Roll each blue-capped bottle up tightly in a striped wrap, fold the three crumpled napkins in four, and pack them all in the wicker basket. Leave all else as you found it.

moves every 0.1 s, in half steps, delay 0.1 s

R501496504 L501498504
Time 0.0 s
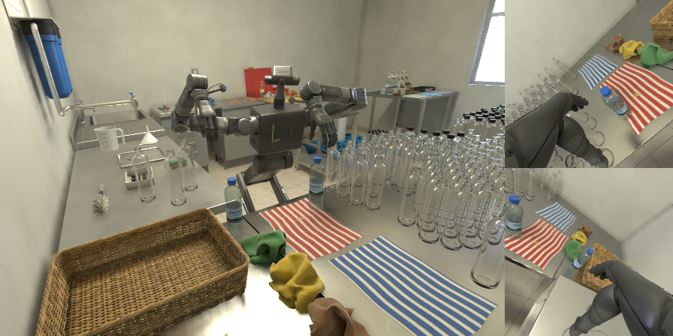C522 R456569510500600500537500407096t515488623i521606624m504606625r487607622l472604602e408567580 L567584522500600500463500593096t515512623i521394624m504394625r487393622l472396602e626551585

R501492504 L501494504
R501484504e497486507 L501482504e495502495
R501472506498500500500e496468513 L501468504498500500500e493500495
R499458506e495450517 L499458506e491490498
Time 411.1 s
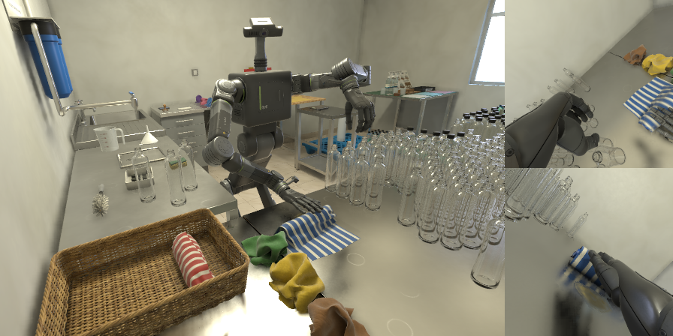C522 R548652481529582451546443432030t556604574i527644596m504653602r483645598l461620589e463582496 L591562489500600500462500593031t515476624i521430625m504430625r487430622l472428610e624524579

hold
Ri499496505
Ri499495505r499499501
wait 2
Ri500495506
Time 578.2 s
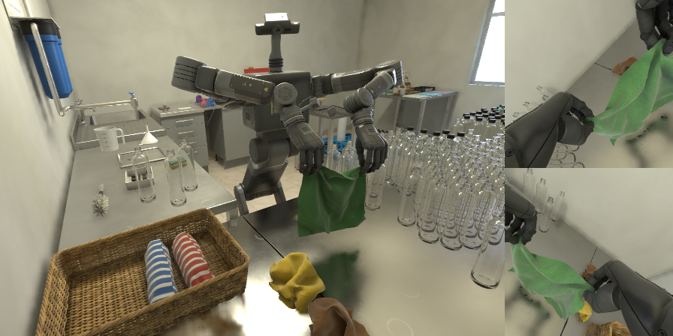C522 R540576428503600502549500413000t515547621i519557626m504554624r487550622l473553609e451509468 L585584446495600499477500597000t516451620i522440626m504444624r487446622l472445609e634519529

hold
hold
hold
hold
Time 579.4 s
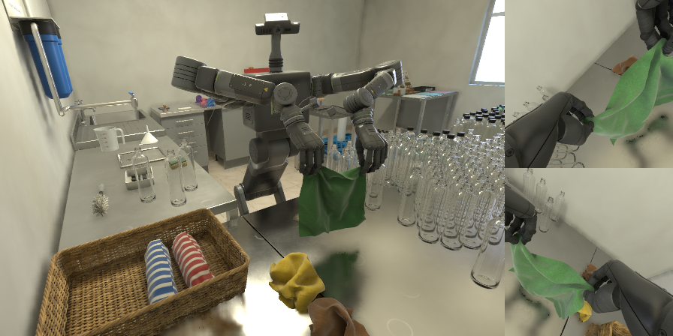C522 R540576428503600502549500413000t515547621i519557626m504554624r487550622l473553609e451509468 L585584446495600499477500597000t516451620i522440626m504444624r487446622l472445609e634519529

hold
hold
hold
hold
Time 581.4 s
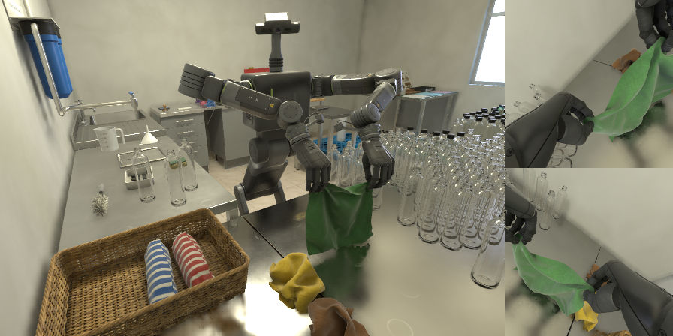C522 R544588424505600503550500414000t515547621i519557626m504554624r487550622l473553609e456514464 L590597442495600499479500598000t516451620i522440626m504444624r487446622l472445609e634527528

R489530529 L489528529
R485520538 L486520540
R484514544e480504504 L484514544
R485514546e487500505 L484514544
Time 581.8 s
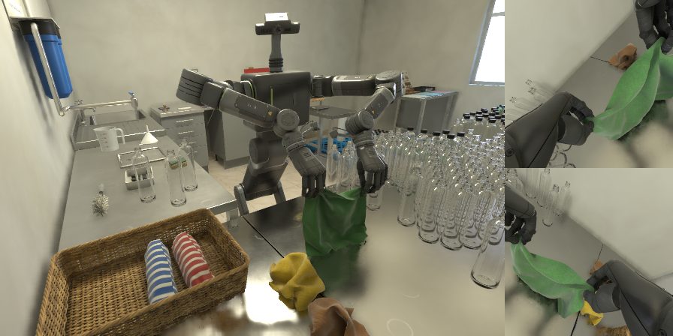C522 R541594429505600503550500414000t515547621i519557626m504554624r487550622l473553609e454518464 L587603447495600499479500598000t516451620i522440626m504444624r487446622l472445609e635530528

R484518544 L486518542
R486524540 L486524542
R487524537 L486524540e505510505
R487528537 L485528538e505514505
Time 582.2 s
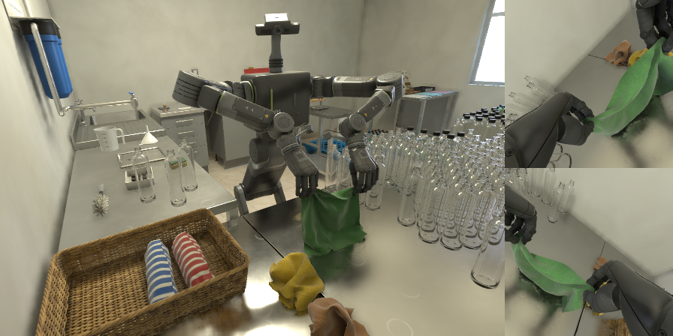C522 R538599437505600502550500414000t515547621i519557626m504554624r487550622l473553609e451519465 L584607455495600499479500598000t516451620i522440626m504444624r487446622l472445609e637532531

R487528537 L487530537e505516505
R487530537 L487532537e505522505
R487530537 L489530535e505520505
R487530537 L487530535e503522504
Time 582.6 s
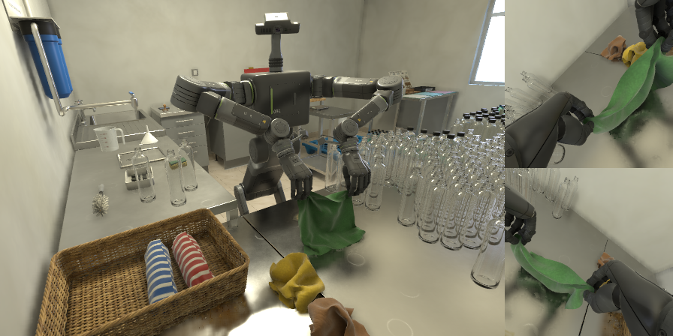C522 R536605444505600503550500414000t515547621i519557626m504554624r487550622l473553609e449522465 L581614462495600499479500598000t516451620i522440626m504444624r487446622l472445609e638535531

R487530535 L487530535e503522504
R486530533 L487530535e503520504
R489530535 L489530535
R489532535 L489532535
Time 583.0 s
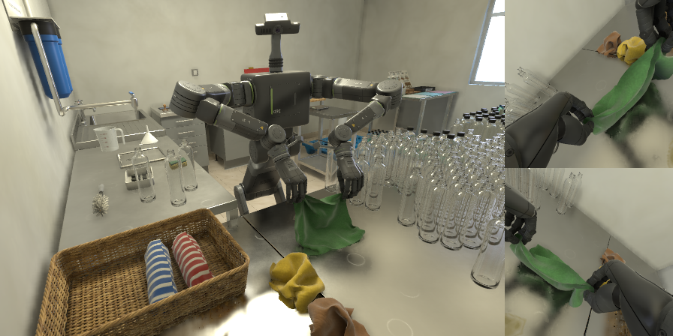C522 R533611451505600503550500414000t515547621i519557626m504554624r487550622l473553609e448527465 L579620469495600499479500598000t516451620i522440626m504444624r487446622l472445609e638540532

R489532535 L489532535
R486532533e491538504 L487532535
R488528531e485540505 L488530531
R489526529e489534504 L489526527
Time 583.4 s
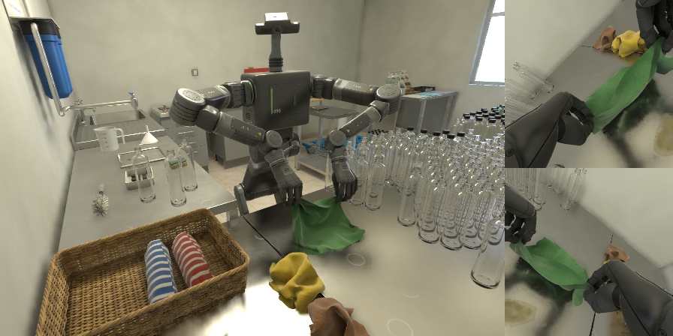C522 R530618457505600503550500414000t515547621i519557626m504554624r487550622l473553609e446533465 L577627476495600499479500598000t516451620i522440626m504444624r487446622l472445609e638545533

R493522524e498526502 L492522522
R495512517 L495512515
R498506509 L498508511
R499502504
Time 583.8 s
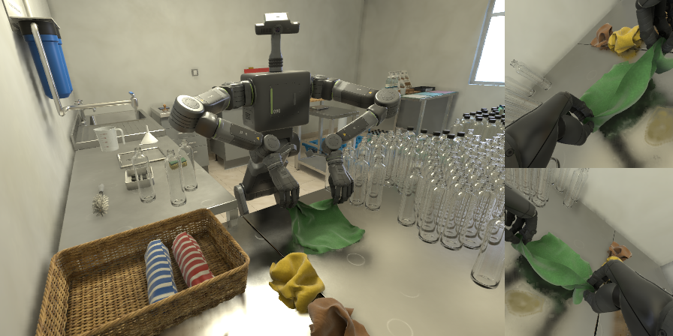C522 R529622461505600503550500414000t515547622i519557626m504554624r487550622l473553609e445538466 L575631479495600499479500598000t516451620i522440626m504444624r487446622l472445609e638549533

hold
hold
hold
R500500508 L499498506502500502500
R497502515502500502500 L498500511
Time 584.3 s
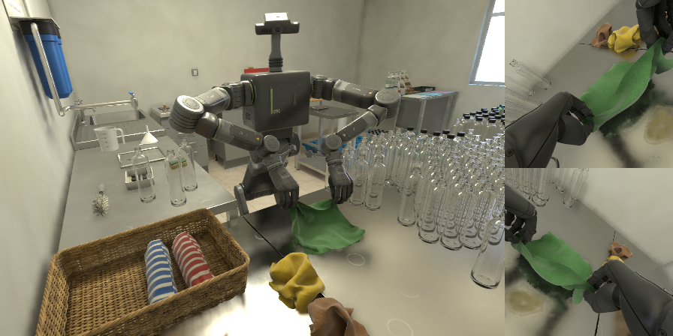C522 R529623461505600503550500414000t515547622i519557626m504554624r487550622l473553609e445539466 L575631479495600499479500598000t516451620i522440626m504444624r487446622l472445609e638549534

R492504522505498503500 L495500515504500501500
R489506529507498505500 L492502520508500500500
R486508533509500506500 L490502522511500502500
R487510537509500506500 L490502522511500502500
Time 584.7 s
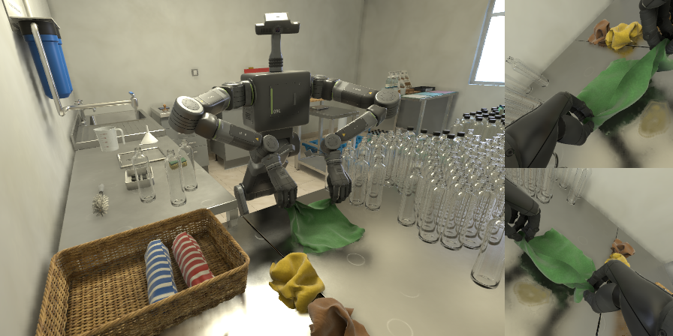C522 R527624466502600506551504414000t515547621i519557626m504554624r487550622l473553609e444539466 L574632482494600504479495598000t516451620i522440626m504444624r487446622l472445609e638549534

R487510537509500506500 L490500522511500502500e497494495
R485510538509500506500 L491502524511502504500e497492495
R485510536509500506500e500498498 L490502522511502504500
R488508531509498504500t504522489e502498500 L492502522509500502500
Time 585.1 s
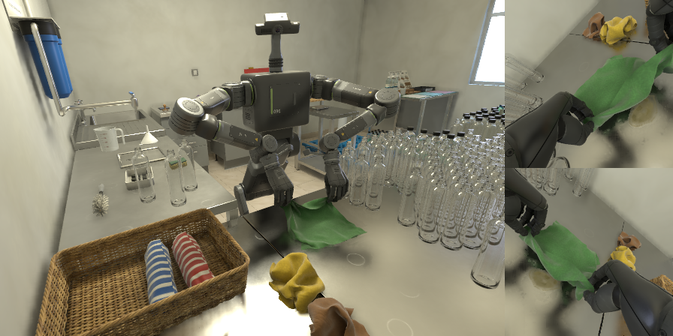C522 R524626473498599513550512415000t515547621i519557626m504554624r487550622l473553609e444540466 L572632487492599511480487597000t516451620i522440626m504444624r487446622l472445609e638548533

R493506526507498503500e502500500 L493500518506500501500
R494504520505500503500l500499500 L495500513506500501500
hold
hold
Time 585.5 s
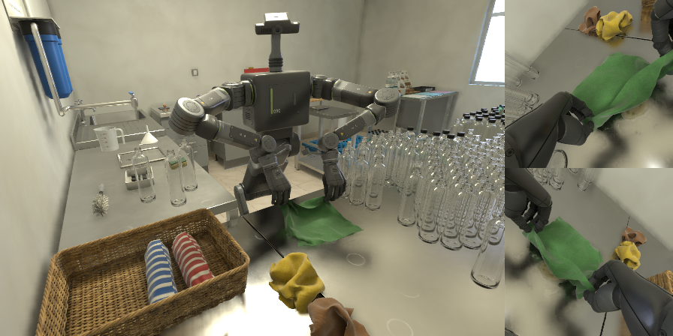C522 R522628478496598517551517415000t515547622i519557626m504554624r487550622l473552610e445541466 L570633490491598516480482596000t516451620i522440626m504444624r487446622l472445609e637548532

R500498502
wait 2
R504494497 L502498502498500500500
R506492491 L505496497
R509486482500500498500 L509496492498500498500
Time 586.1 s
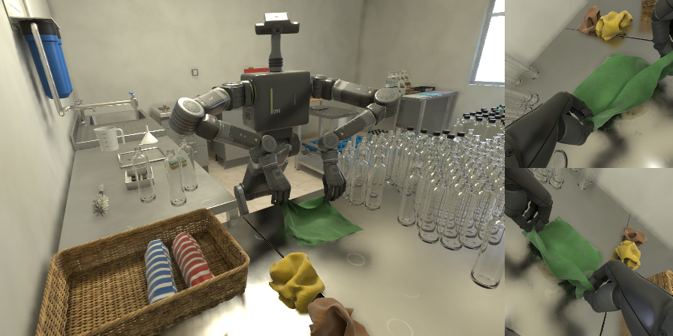C522 R522628477496598518550517415000t515547622i519557626m504554624r487550622l473552609e445540466 L570633490491598516480483596000t516451620i522440626m504444624r487446622l472445609e637548532

R512484477 L512494487
R514484469 L511494485495500497500
R516486466 L513494481
R515488464502500498500e507482496 L514496481
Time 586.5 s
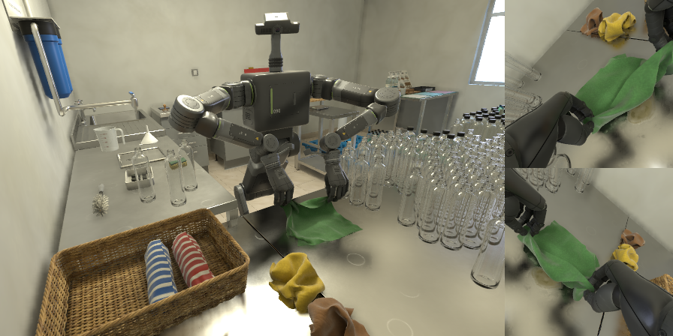C522 R525625471497598518551517415000t515547622i519557626m504554624r487550622l473552609e445538466 L572632487493599514480485597000t516451620i522440626m504444624r487446622l472445609e637547532

R517492462 L514498479498500498500
R517496462502498500500 L514498481500500498500
R517500462 L514500479502498498500
R517504462504498501500 L514502479504498497500
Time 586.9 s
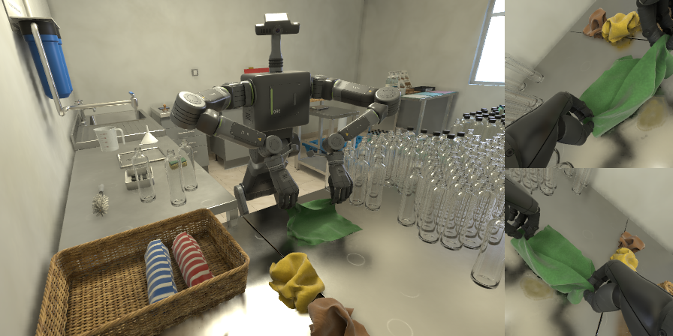C522 R528624464497598519551518416000t515547622i519557626m504554624r487550622l473552609e447535465 L575632482494599513479486597000t516451620i522440626m504444624r487446622l472445609e638547532

R515508464504498501500 L512504479505498495500e489488486
R515510464504496501500 L512504479505498495500
R515512464504496501500 L512506479505498497500
R515514464504496501500 L514508479504500497500
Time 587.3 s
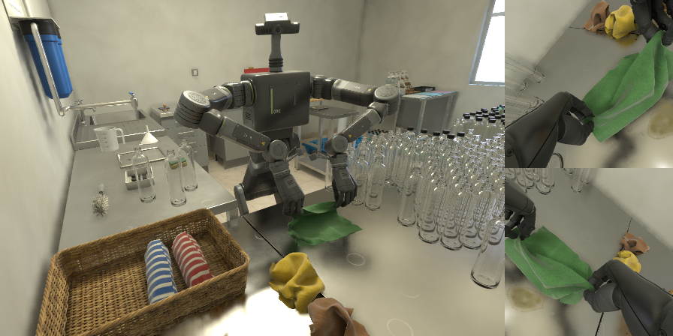C522 R531626456496597522553521418000t515547622i519557626m504554624r487550622l473552609e450535464 L578633478496598517477483596000t516451620i522440626m504444624r487446622l472445609e635545530

R518514466504498501500 L514508479504500497500
R516516466505498503500 L514510479
R516518466505498503500e523516493 L514510479502500498500
R514522469505498503500e524522495 L514512479
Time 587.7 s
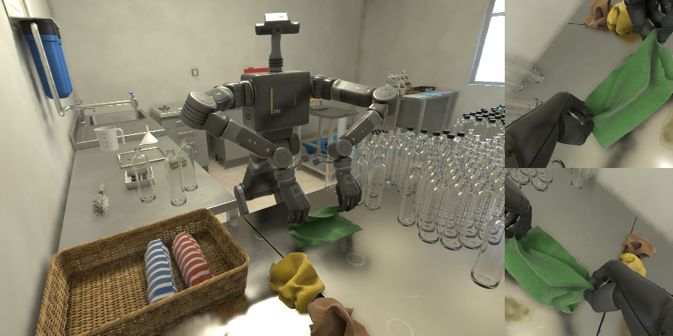C522 R534630448494596526554525420000t515547622i519557626m504554624r487550622l473552609e456535462 L581635473498598519477481595000t516451620i522440626m504444624r487446622l472445609e634546528

R512526471505500503500 L513514481499500496500
R513526473505500503500 L511516482
R511532475505500505500 L511520484
R512528477505500503500 L511516484500500498500
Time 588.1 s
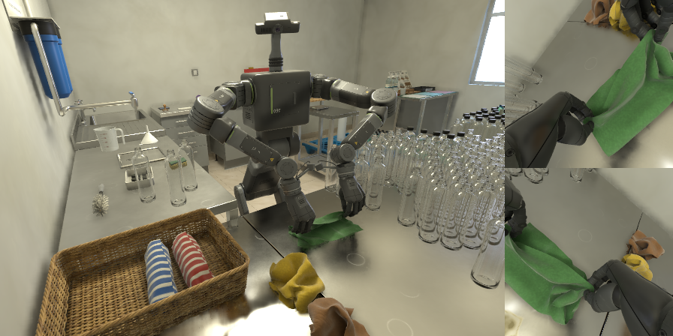C522 R536636443491595530554530421000t515547622i519557626m504554624r487550622l473552609e461539461 L583639469500598520477481595000t516451620i522440626m504444624r487446622l472445609e632547527

R511524482505500503500 L510514488
R507520486 L507512493
R504514491502500502500 L505508495
L502502498
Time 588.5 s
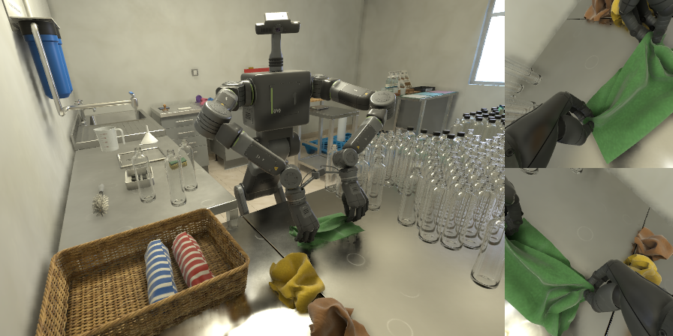C522 R538641439489594533553533422000t515547622i519557626m504554624r487550622l473552609e466543460 L585642466500598520477481595000t516451620i522440626m504444624r487446622l472445609e630549526

hold
R500498502
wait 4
R500496500
hold
hold
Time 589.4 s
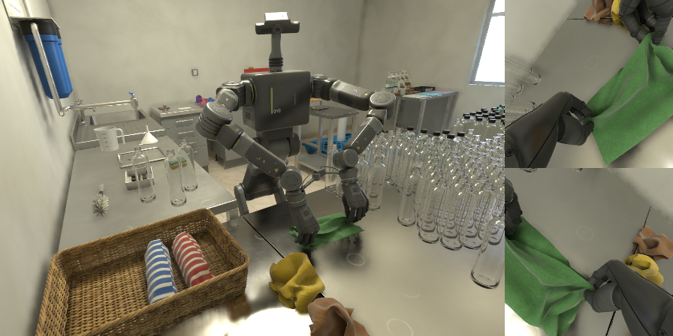C522 R538642438489594533553534422000t515547622i519557626m504554624r487550622l473552609e467544460 L585642465500598520477481595000t516451620i522440626m504444624r487446622l472445609e630550526

hold
L502498500t503482491
L501498496t502489495i498513495m500503498r500499500l500498500
L501498496t500504501i499505498m500499500r500495500l500495500
L501498496t499514504i499501500m500497501r500494500l500494500
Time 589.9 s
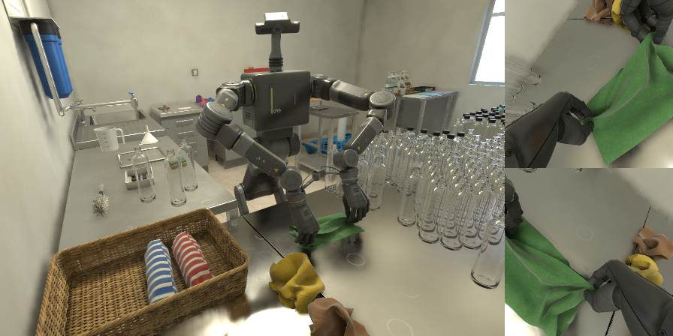C522 R538641438489594533553534422000t515547622i519557626m504554624r487550622l473552609e467544460 L585642465500598520477481595000t515451620i522440626m504443624r487446622l472443609e630550526

L503496495t500520504i499496500m500493501r500492500l501493500
L501496496t500515503i500497500m500496501r500496500l501496500
L501496496t500511501i500493500m500493500r500493500l500493500
L501498496t500502500i500498500m500498500r500498500l500497500
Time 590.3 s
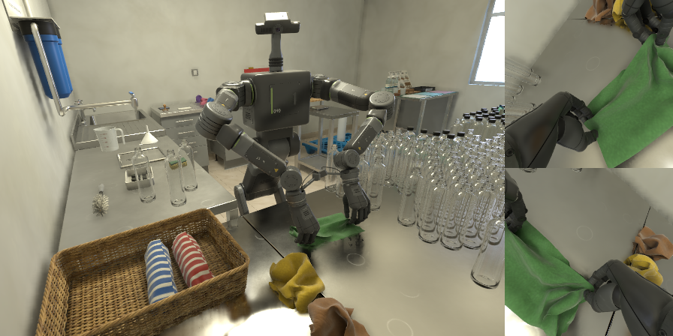C522 R538641438489594533553534422000t515547622i519557626m504554624r487550622l473552609e467544460 L585642463500598520477481595017t515470624i521438625m504437625r487438622l473436609e629550526

L503498495t500505500i500493500m500494500r500493500l500493500
L503498495t500501500i500498500m500498500r500498500l500498500
L503496495t500506500i500493500m500493500r500493500l500493500e492494489
L501496496t500502500i500498500m500498500r500498500l500498500e492492489
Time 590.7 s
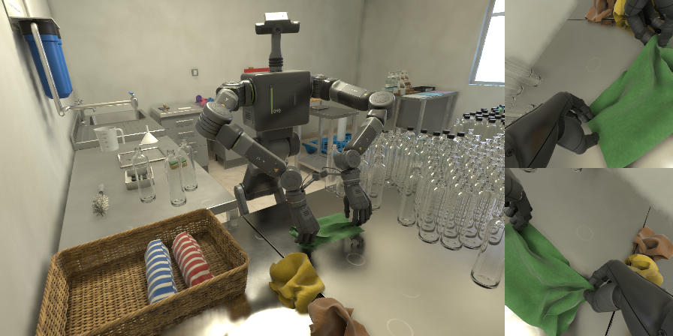C522 R538641438489594533553534422000t515547622i519557626m504554624r487550622l473552609e467544460 L586642462500598520477481595027t515474624i521432625m504432625r487432622l472430609e629550525

L501496494t500507500i500494500m500494500r500494500l500493500e495498495
L501498496t500502500i500499500m500499500r500498500l500498500
R500498502500500502500 L503498495t500507500i500494500m500494500r500493500l500494500
L503498495t500502500i500498500m500498500r500498500l500499500
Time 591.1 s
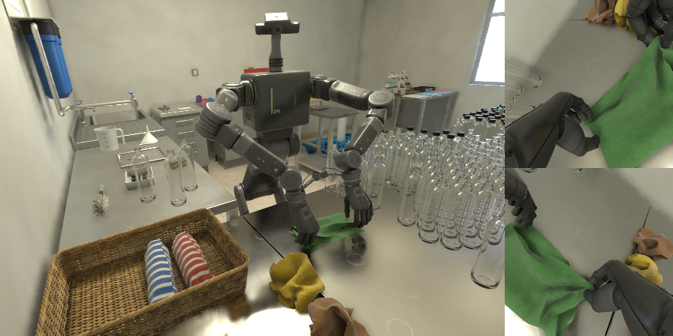C522 R538641438489594533553534422000t515547622i519557626m504554624r487550622l473552609e467544460 L586642461501598520477481595037t515479624i521427625m504427625r487426622l472424609e628549524

L501498496t500507500i500493500m500493500r500494500l500494500
L501498496t500502500i500498500m500498500r500499500l500499500
L501496496t500506500i500494500m500494500r501494500l500494500
L501496496t500507500i500493500m500493500r501492500l501495500
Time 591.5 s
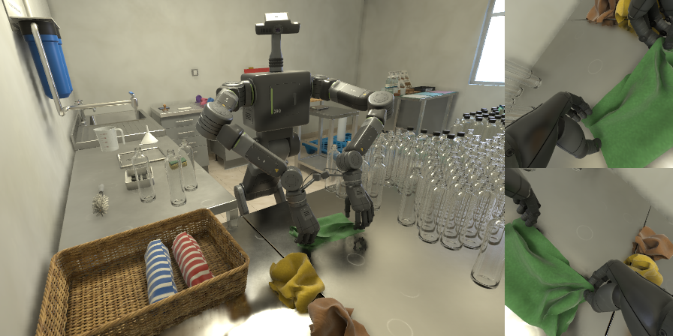C522 R538641438488594533553534422000t515547622i519557626m504554624r487550622l473552609e467544460 L586642459500598520477481595048t515485625i521422625m504422625r487422622l472420609e627549524

hold
L502498500l500497500
Ll500497500
hold
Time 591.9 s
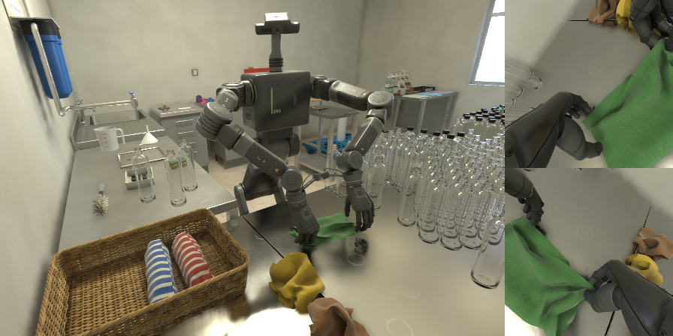C522 R538641438488594533553534422000t515547622i519557626m504554624r487550622l473552609e468544460 L586642458500598520477481595061t515491625i521415625m504415625r488414622l473413609e627549524

hold
R500490502498500498500 L501486504r500501500l500501500
R498482502496502499500 L501470504498500500500r500502500
R498470502494502499500e492478500 L501450504495500503500t501495500i500502500m500501500l500501500
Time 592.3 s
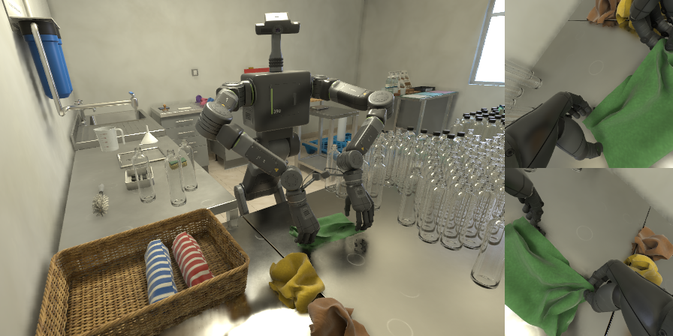C522 R538641438489594533553533422000t515547622i519557626m504554624r487550622l473552609e467544460 L587640459500598519477481595062t515492625i521415625m504415625r488414622l473413610e627549524

R498462502492502500500e491472498 L501438506493500506500t500498500m500502500
R500446500487502498500e485466499 L503424505491500506500t500496500i500502500r500502500l500502500e530458518
R499438504487504498500e478466502 L504422507489500508500t500491500i500506500m500504500l500503500e533458524
R501424504487504496500e475460505 L501414506488498513500t500499500i500501500m500501500e534452528
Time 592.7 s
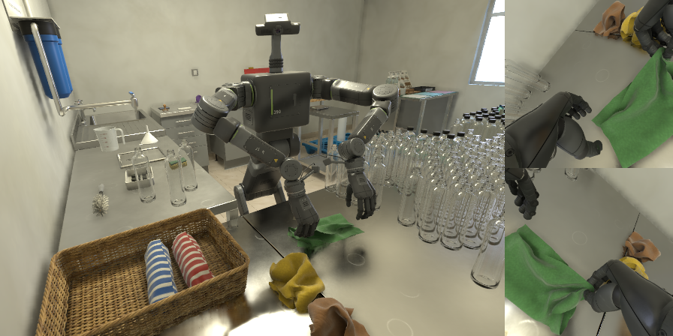C522 R538633438490596526552528419000t515547622i519557626m504554624r487550622l473552609e465539460 L587628459497599514477485596056t515488625i521417625m504417625r488416622l473414610e632543526

R499424506487504496500e473462506 L500420510489498516500t500495500i500503500m500503500r499502500l500502500
R499418506487504495500e471462506 L498420511488498521500t500503500i500499500m500501500
R500414508487504495500e467464509 L500422510488498523500t500502500i500501500m500502500r500502500
R500416508487504495500e467466511 L500428512491496524500
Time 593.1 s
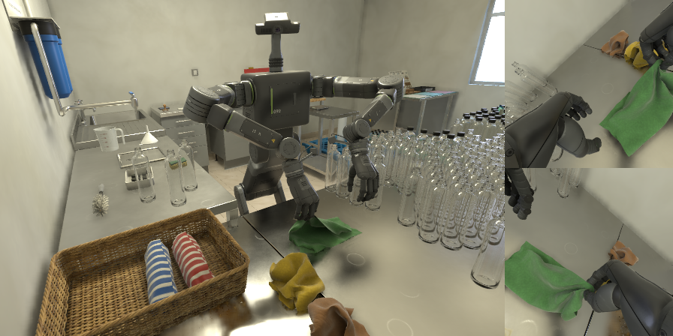C522 R538617438494598518550518415000t515547622i519557626m504554624r487550622l473552609e459531461 L586612460485599505477491597050t515485625i521420625m504419625r487418622l473417610e640534533

R500414508486504493500e474462511 L500430512491496524500t500500499r500502500l500501500
R498420509489504494500 L499440515491496526500t500499500i500501500m500501500
R500414508489504496500 L498438511491498526500t500499500
R502414508489502496500 L498442511491496526500t500496500i500503500m500502500l500501500
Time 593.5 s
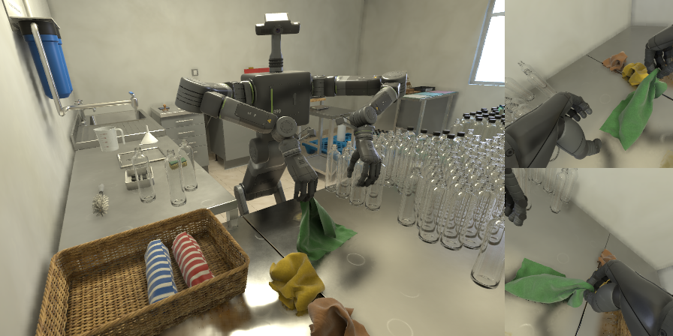C522 R538600439499600509548508413000t515547622i519557626m504554624r487550622l473552609e452524464 L585598462468595498476494597050t515485624i521421626m504420625r487420622l473418610e646531542

R500416508489502498500 L498448511491496526500t500499500i500502500r500501499l500500499
R499418506490504500500e492460512 L498452511491496524500t500496500i500502500l500501500
R501416506490504502500e498456511 L498454509491496524500t500501500i500500499r500501500l500501500
R501416506491502504500e500454512 L498458509490496522500t500501500i500500499
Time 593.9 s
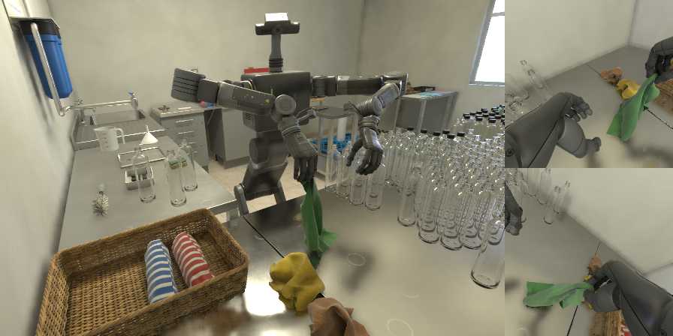C522 R538584440500600501546501411000t515547622i519557626m504554624r487550622l473552609e449517466 L584588463453588491474496597045t515482624i521423625m504422625r487421621l473419609e651531550

R499416506489502504500 L498460509492498522500t500501500i500499500m500501500r500501500l500501500
R497418507489502504500 L495462507492498522500i500500501
R499416504491502504500 L493460506490496522500i500499501l500501500
R499416504491502504500 L491464506490496522500i500501500
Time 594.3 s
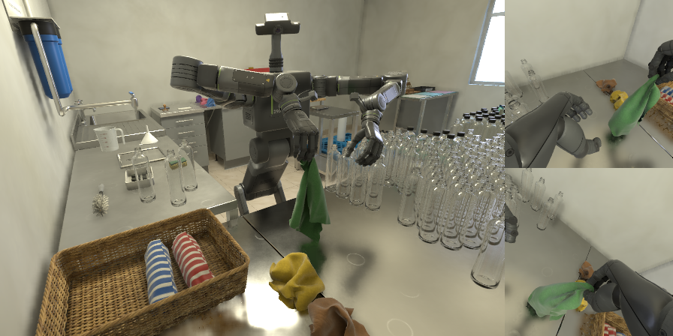C522 R538568440498600494545495411000t515547622i519557626m504554624r487550622l473552609e449508469 L583580464440579485473497596046t515484624i521422625m504423625r487422621l473420609e654532556

R499414504491504504500e505458515 L493464506490496522500r500501500
R497416505489504504500e506456517 L491466504491496524500t500499500
R497416505489502504500e504460518 L491468504491496524500l500501500
R496416503489502506500e507462517 L488470502491496524500i500501500m500501500
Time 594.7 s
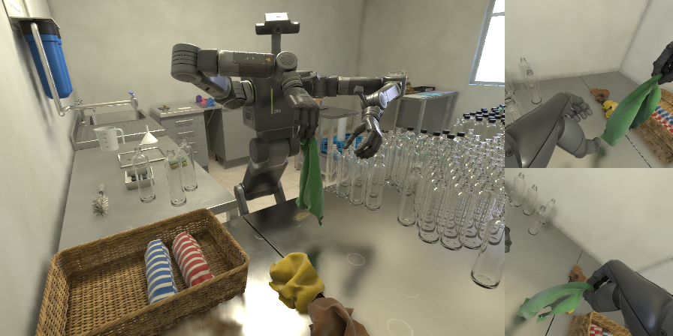C522 R537551440495599487543490410000t515547622i519557626m504554624r487550622l473552609e449501472 L581573464429567479470499595045t515483624i521423625m504423625r487423621l473421609e656534560

R496416503491504506500e510462518 L486472503490496522500
R496416503491504506500e510462518 L486474503490496522500t500495500i500503500m500502500
R497418505491502506500e508466519 L486476503491496524500t500499500i500501500m500501500r500501500
R495416503489502506500e510466518 L486478501491496524500
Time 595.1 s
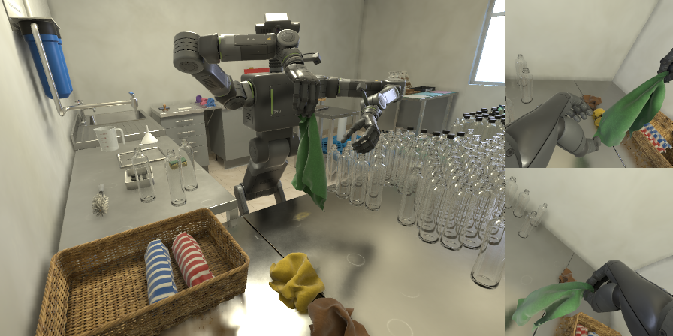C522 R536534440491598480542486410000t515547622i519557626m504554624r487550622l473552609e451493475 L578567464420553473468500595041t515481624i521425625m504425625r487423621l473421609e657538563

R495418503489502506500e510466520 L484484501491496524500i500499500
R496422503491502506500 L484486501492496522500
R496430503491502506500 L486488501494496520500l500501500
R496446503493502506500 L490490500493496516500
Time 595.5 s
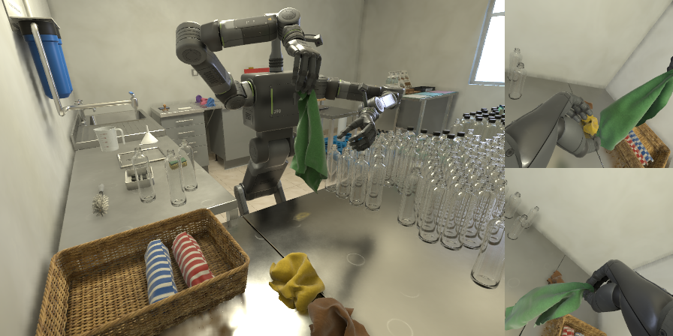C522 R536519440486596474541482411000t515547622i519557626m504554624r487550622l473552609e453486479 L575563464413538468465500594042t515482624i521425625m504425625r487424621l473421609e656546564

R496460503495502503500 L492496500494498511500
R496478503 L494498501497498507500
hold
hold
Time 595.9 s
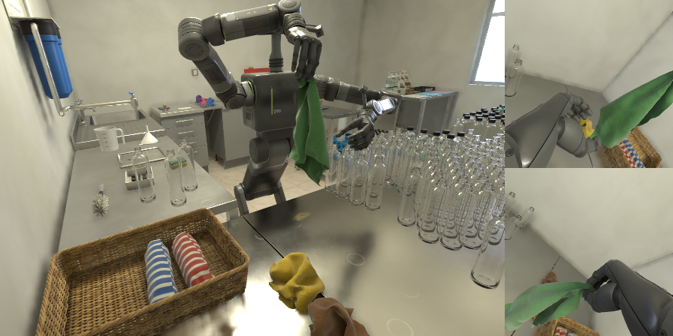C522 R535512440484595472541480411000t515547622i519557626m504554624r487550622l473552609e454483481 L574562463412531465463500593042t515482624i521425625m504425625r487424621l473422609e655552565

R498498500
hold
hold
L498498500
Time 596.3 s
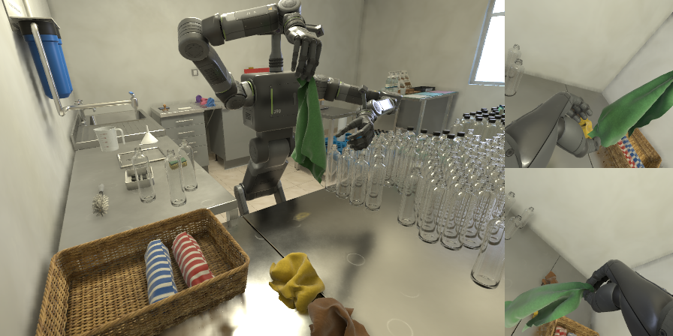C522 R535512440484595472541480411000t515547622i519557626m504554624r487550622l473552609e454483481 L574562463412531465463500593042t515482624i521425625m504425625r487424621l473422609e655553565

L496498501
L496498501
hold
hold
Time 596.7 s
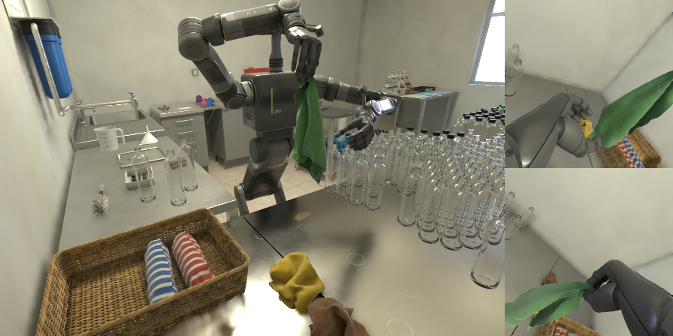C522 R535512440484595472541480411000t515547622i519557626m504554624r487550622l473552609e454483481 L574562463412531465463500593042t515482624i521425625m504425625r487424621l473422609e655553565

hold
hold
hold
hold
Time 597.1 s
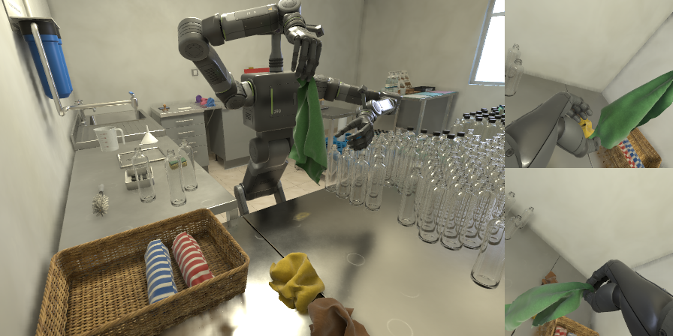C522 R535512440484595472541480411000t515547622i519557626m504554624r487550622l473552609e454483481 L574562463412531465463500593042t515482624i521425625m504425625r487424621l473422609e655553565

hold
hold
hold
hold
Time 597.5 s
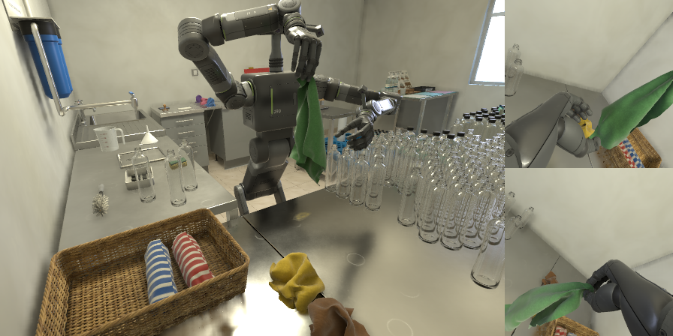C522 R535512440484595472541480411000t515547622i519557626m504554624r487550622l473552609e454483481 L574562463412531465463500593042t515482624i521425625m504425625r487424621l473422609e655553565

hold
hold
hold
hold
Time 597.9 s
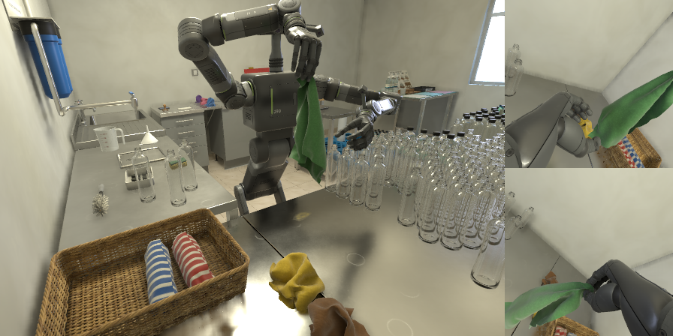C522 R535512440484595472541480411000t515547622i519557626m504554624r487550622l473552609e454483481 L574562463412531465463500593042t515482624i521425625m504425625r487424621l473422609e655553565

R500498502502504498500
R502496502501510496500
R502496500503516493500
R504494499504520491500
R504494497508522488500
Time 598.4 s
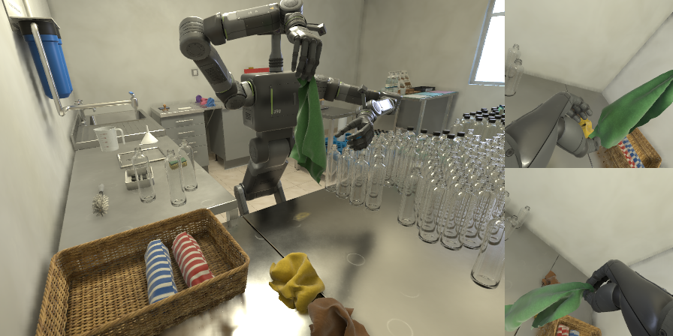C522 R536512440485595474535480408000t515547622i519557626m504554624r487550622l473552609e456483481 L574562463412531465463500593042t515482624i521425625m504425625r487424621l473422609e655553565

R505494497507526486500e521488502
R505494497507526486500
R505494497507528486500
R504494499507528486500
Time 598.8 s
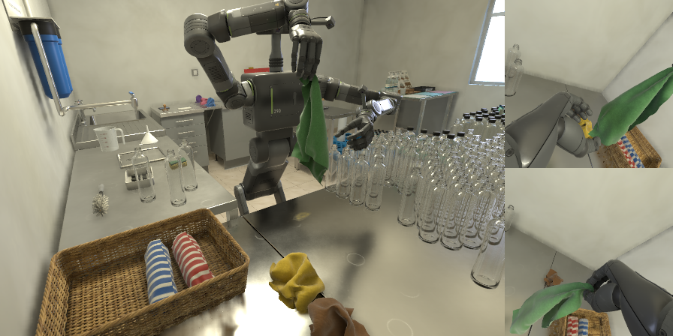C522 R537511439490598481517483403000t515547622i519557626m504554624r487550622l473552609e460481481 L574562463412531465463500593042t515482624i521425625m504425625r487424621l473422609e655553565

R504494499507528486500
R504494499508526488500
R504496497508526488500
R504494497507526486500i500481492
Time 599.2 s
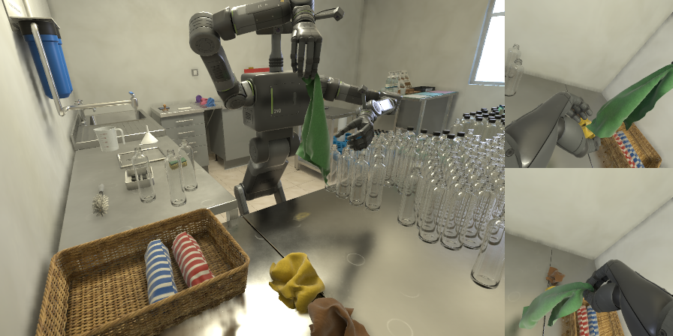C522 R538510439496599488497488401000t515547622i519557626m504554624r487550622l473552609e464480481 L574562463412531465463500593042t515482624i521425625m504425625r487424621l473422609e655553565

R504494497507528486500
R502494500507528486500e519494504
R504496499505528487500
R504494499505528487500
